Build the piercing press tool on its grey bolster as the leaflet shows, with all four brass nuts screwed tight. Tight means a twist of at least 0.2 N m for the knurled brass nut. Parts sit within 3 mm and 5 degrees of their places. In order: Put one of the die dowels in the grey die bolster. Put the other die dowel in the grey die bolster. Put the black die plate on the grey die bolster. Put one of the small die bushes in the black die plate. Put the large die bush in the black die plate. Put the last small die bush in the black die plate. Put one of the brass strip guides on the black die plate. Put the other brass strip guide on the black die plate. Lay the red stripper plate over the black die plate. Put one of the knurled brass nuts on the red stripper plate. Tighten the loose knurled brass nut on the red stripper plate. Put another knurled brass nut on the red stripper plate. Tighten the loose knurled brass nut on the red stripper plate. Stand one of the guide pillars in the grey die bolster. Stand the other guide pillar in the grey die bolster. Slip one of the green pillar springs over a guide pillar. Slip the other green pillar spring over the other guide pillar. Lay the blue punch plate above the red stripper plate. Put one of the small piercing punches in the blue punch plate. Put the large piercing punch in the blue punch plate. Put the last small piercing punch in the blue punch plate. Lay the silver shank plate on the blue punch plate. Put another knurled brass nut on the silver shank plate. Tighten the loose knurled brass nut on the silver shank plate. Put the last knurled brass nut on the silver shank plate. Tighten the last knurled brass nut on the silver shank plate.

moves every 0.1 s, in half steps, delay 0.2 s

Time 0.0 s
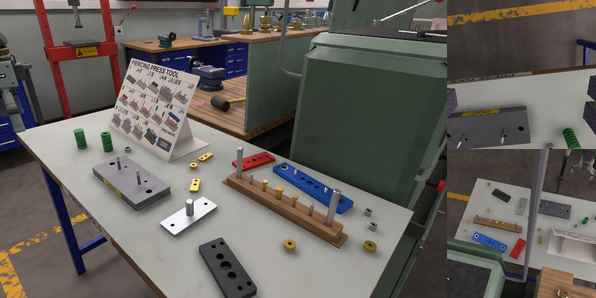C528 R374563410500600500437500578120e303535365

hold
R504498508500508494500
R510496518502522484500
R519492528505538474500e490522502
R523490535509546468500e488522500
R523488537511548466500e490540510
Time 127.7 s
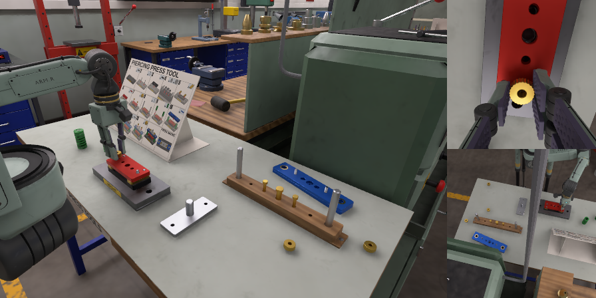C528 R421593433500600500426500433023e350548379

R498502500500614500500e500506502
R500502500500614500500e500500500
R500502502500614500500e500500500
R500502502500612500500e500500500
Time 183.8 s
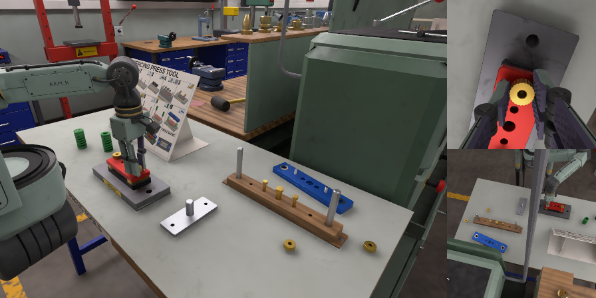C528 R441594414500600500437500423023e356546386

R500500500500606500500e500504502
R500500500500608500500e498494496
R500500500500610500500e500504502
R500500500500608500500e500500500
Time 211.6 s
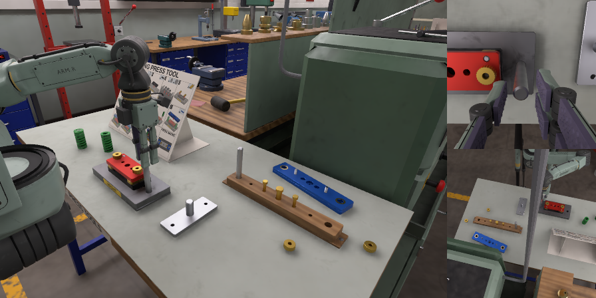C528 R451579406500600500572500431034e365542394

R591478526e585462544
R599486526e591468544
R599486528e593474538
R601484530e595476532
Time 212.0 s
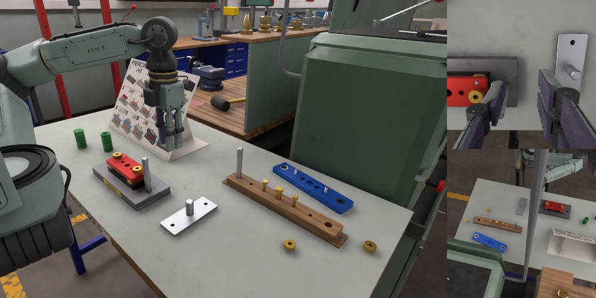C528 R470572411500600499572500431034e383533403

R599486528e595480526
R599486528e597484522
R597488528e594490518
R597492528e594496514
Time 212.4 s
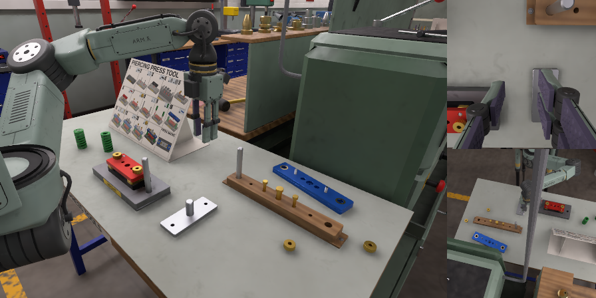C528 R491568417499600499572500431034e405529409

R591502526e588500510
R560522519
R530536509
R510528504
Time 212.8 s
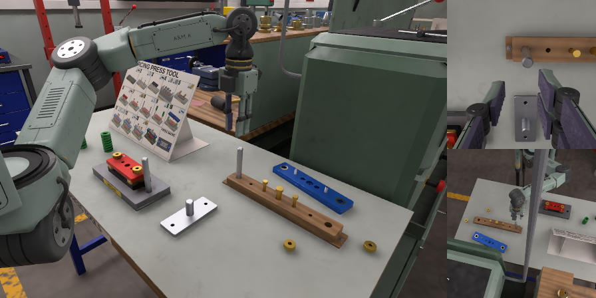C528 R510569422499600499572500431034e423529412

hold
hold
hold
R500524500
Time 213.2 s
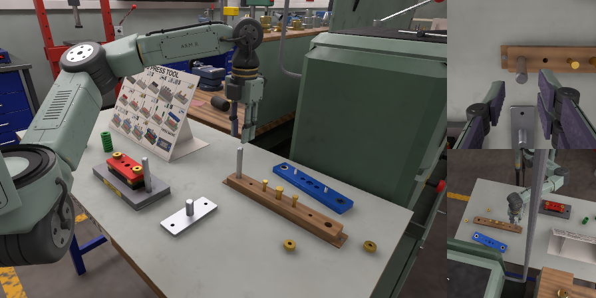C528 R511572423500600500572500431034e423531412

R500546500e492516506
R500554502e492518508
R498546500e492518508
R500542500e494518508
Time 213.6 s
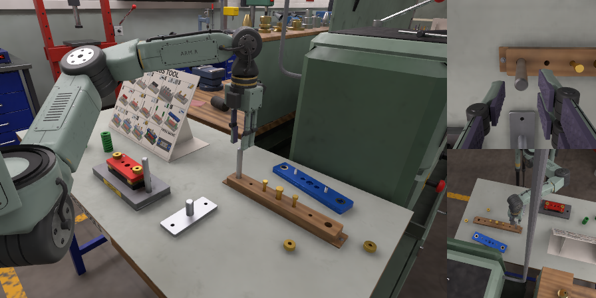C528 R511580423500600500572500431034e422534414

R500540500
R500524500
hold
hold
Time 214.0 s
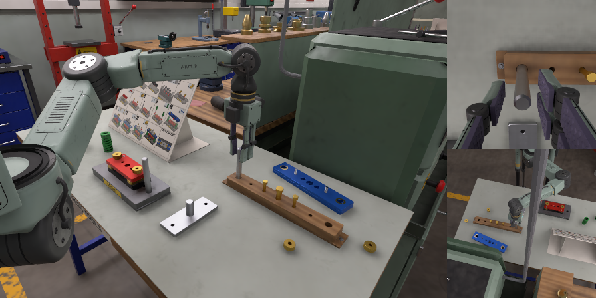C528 R511588423500600500572500431034e421537415

hold
R500500500500500500466
hold
hold
hold
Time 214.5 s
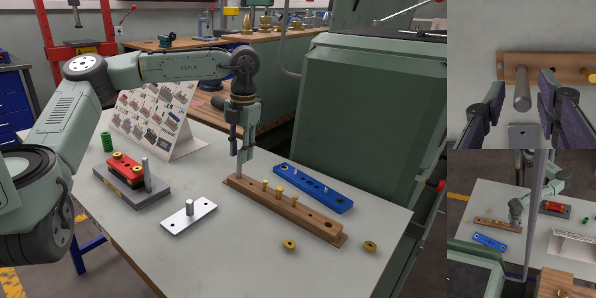C528 R511588423500600500572500431031e421537415

hold
hold
hold
hold
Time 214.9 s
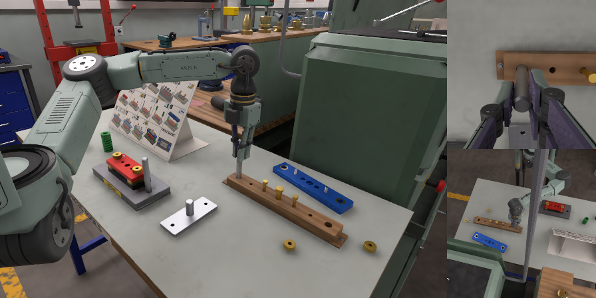C528 R511588423500600500572500431014e421537415

R500496500
R500472500
R496446500e498474488
R472440505500496500500
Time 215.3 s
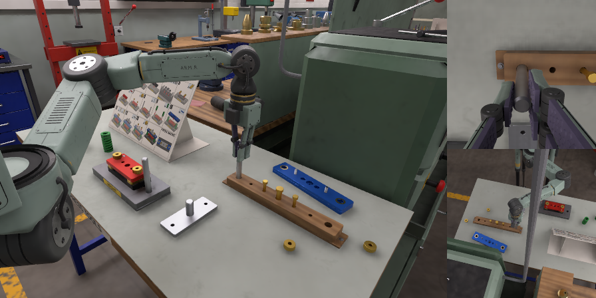C528 R511586423500600500572500431014e421537415

R440446511500490500500
R416464516500488500500e426484484
R404480518500486500500e416490482
R400486518500484502500e411496478
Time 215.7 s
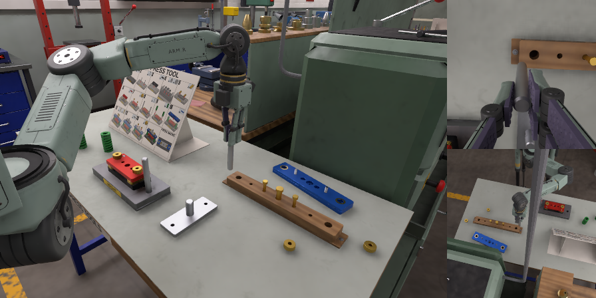C528 R499575425501600500576500435014e411532412

R398488518500484502500e413498474
R400488518498484500500e417500470
R400486518498484500500e421504468
R398486518500484502500e425506466
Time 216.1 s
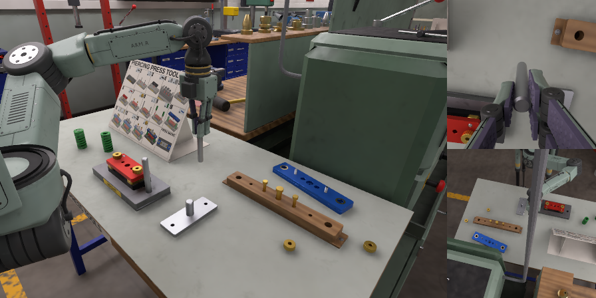C528 R477572429501600501583500445014e392531406

R400486518500484502500e429508464
R402488518498484500500e435518468
R400488518498484502500
R398486518500484502500
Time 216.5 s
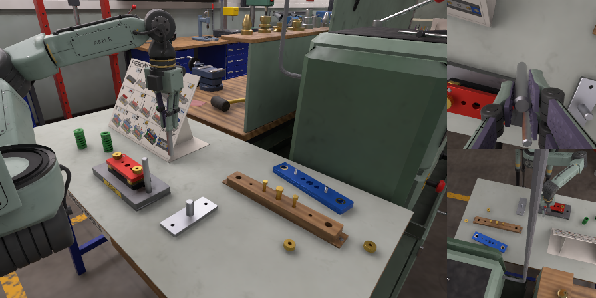C528 R455569433501600500590499456014e375534398

R400486518500484500500e445510457
R400488518500484500500e449508455
R400488520500484502500e455508457
R400494518500486502500e459510459
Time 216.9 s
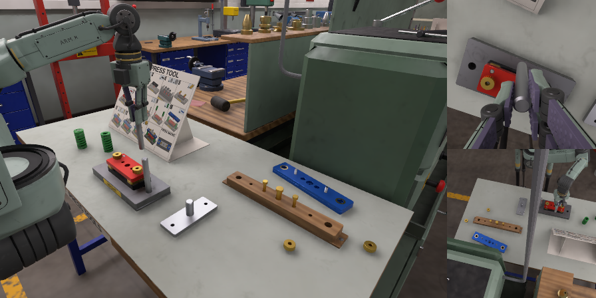C528 R433567437501600500594499467014e363537389

R408508516500486500500e461516461
R434538512500490500500e467518467
R464562509e475520477
R486566504e482524488
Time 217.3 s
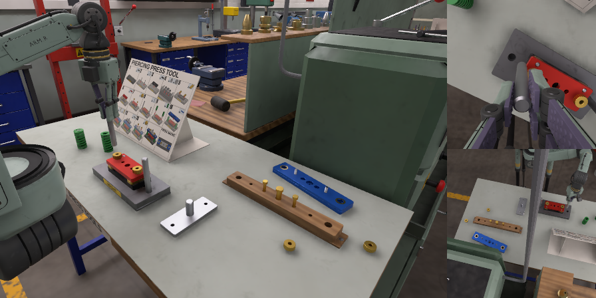C528 R414569440501600500597499476014e354541380

R496552500e488522496
R500530498
hold
hold
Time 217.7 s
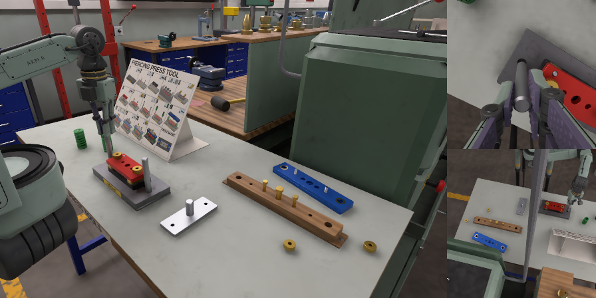C528 R412581441500600500597500476014e351545379

hold
R500508500
R502516502
R502518502
R500510500
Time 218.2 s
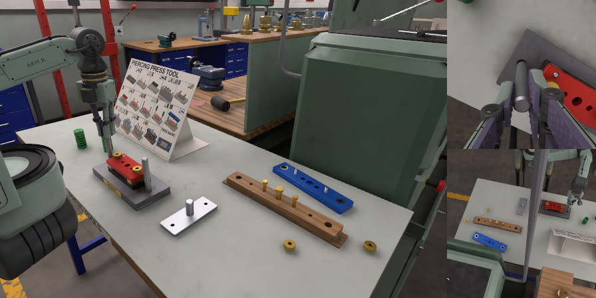C528 R412582441500600500597500476014e351546379

R500504498
R500502500
R500500500
hold
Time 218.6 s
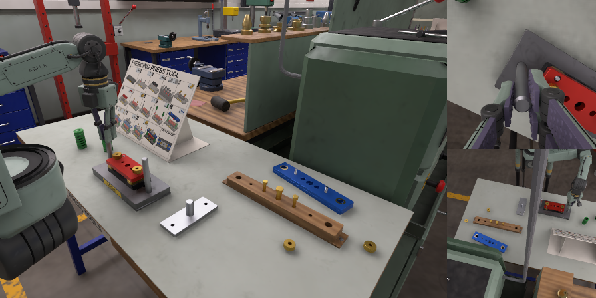C528 R413584441500600500597500476014e351547379

hold
R500506500
R500514500
R500516500
R500512500
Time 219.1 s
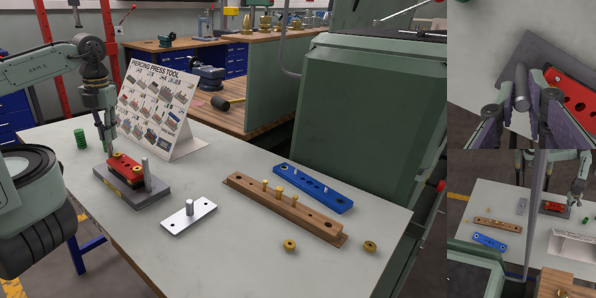C528 R412586441500600500597500476014e350548379

R500506500
hold
hold
R500504500500500500512
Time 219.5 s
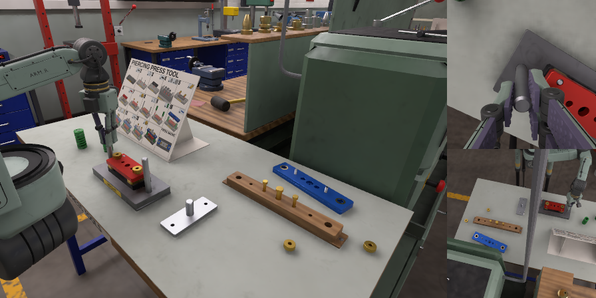C528 R412588441500600500597500476014e350549379

hold
hold
hold
hold
hold
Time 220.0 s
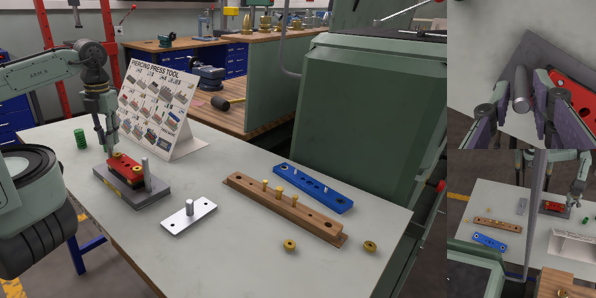C528 R412588441500600500597500476026e350550379

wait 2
R500474500500500500524e506478498
R496448502e510466498
R482438514500494500500e512468502
R467446531500488500500e512476504
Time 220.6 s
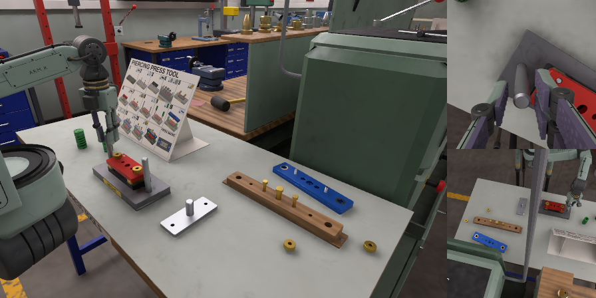C528 R412582441500600500597500476034e351546379

R447468549500480500500e510484506
R433492562500476502500e508496510
R428500568500474500500e510498514
R426502568500472500500e512498516
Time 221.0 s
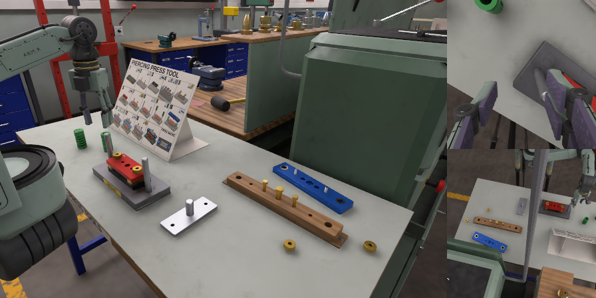C528 R401575451500600500599500490050e353542380

R426500568502472502500e514498520
R428500568502472502500e521498528
R426504568502472502500e525500531
R429508564502474502500e527504533
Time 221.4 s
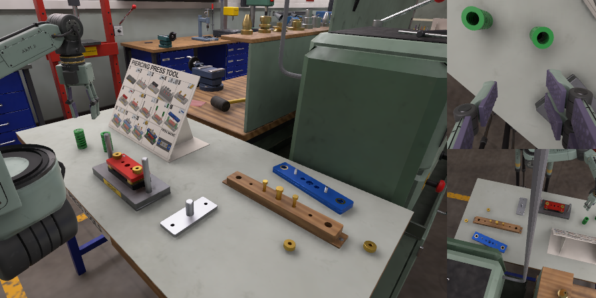C528 R385575466501600499599499511050e357542385

R439526555502478502500e523510533
R453548543502484502500
R473556527
R490552512
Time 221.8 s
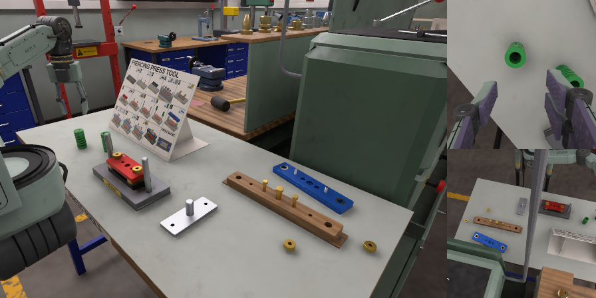C528 R372580477501600500596499527050e362545392

R498530502
R500510500
hold
hold
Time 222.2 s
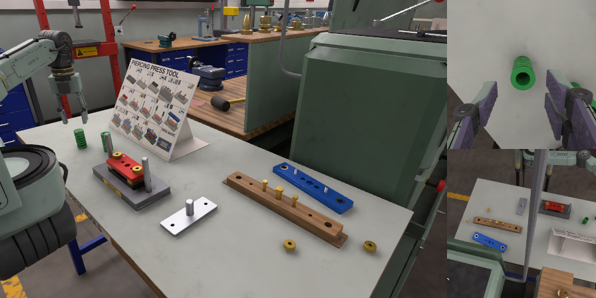C528 R371587479500600500596500528050e360549392

R502520500
R502540500
R502548500e490518496
R500544500
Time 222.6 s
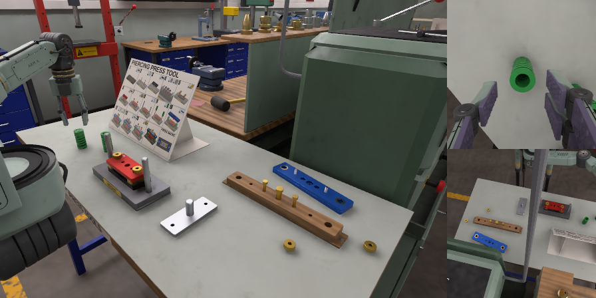C528 R371591479500600500596500528050e359551391

R500538500
R500536500
R500522500
hold
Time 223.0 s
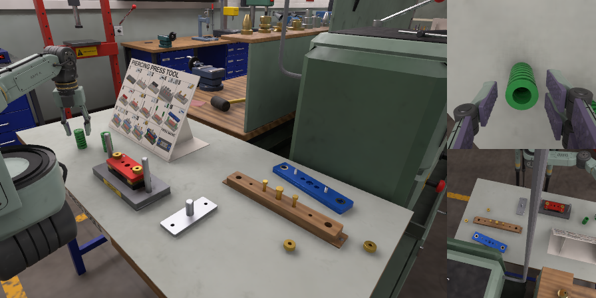C528 R371600479500600500596500528050e357555391

hold
R500500500500500500460
R500500500500500500460
R500500500500500500460
R500500500500500500460
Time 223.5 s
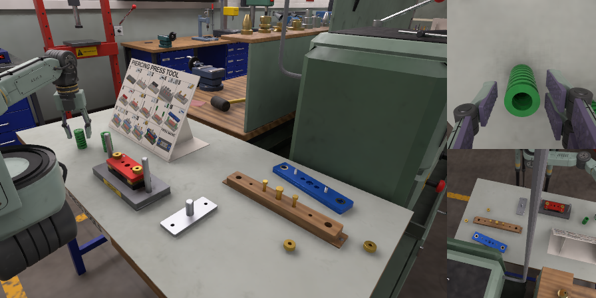C528 R371601479500600500596500528047e357556391

R500500500500500500464
hold
hold
hold
